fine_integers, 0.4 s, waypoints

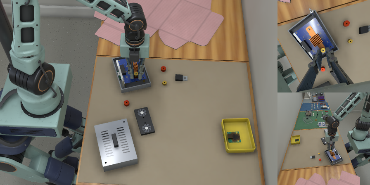R 348 133 63, 1 0 -100, 100 1 1, 15. Base. Camera 417 -712 1176, -4 56 -82, 100 6 -1
34763,13260,6261,22081,22288,60,1501,0,0,0

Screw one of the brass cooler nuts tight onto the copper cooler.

34352,13437,6261,27139,15784,39,2522,-50,9,-1
